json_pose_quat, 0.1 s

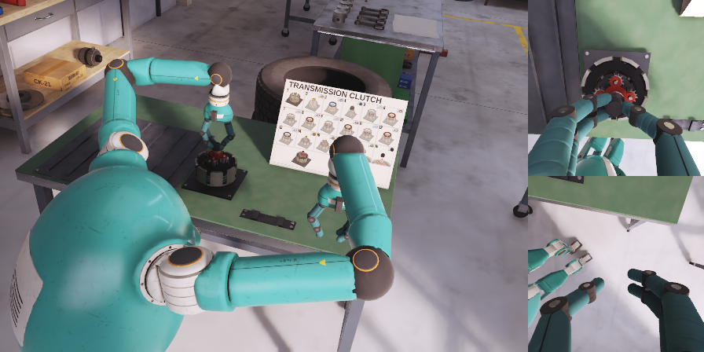R 468 -153 171, 1 1 -100, 85 -53 0, 32, tips 0 -25 145, 12 24 146, -12 24 147. L 400 372 139, 0 1 -100, 71 -70 -1, 12, tips 0 15 145, 12 -14 145, -12 -15 146. Base. Camera -150 -833 945, 43 70 -57, 88 -47 8
{"right": {"position": [0.468, -0.153, 0.171], "rotation": [0.000, -0.874, -0.485, -0.005], "gripper": 0.032, "thumb": [0.000, -0.025, 0.145], "index": [0.012, 0.024, 0.146], "middle": [-0.012, 0.024, 0.147]}, "left": {"position": [0.400, 0.372, 0.139], "rotation": [0.004, -0.923, -0.386, -0.002], "gripper": 0.012, "thumb": [0.000, 0.015, 0.145], "index": [0.012, -0.014, 0.145], "middle": [-0.012, -0.015, 0.146]}, "base": [0.000, 0.000, 0.000]}

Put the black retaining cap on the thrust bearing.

{"right": {"thumb": [0.000, -0.026, 0.145], "middle": [-0.012, 0.023, 0.147]}, "left": {"position": [0.400, 0.372, 0.145], "gripper": 0.000, "thumb": [0.000, 0.001, 0.139], "index": [0.012, -0.004, 0.142], "middle": [-0.012, -0.004, 0.142]}}
